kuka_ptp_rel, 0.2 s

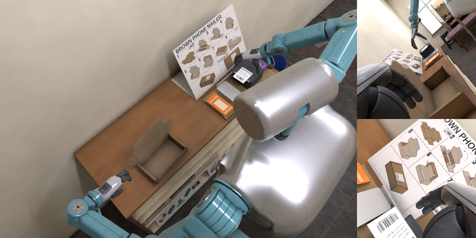R joints 9 96 -47 111 67 -14 19, 361 -453 136, 0 0 -100, 97 25 0, 96, tips 15 -10 123, 21 104 125, 4 105 125. L joints 19 42 2 76 99 -98 -87, 396 339 157, 3 -37 -93, -8 92 -37, 40, tips 15 -19 124, 21 -74 125, 4 -74 125. Torso joints 445. Base. Camera 1 367 1223, 35 -32 -88, -75 -66 -6

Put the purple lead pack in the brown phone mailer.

R: PTP_REL {A1 -2.14, A2 0.60, A3 -0.31, A4 -6.60, A5 7.03, A6 3.43, A7 -2.23}
L: GRIP(40.0)
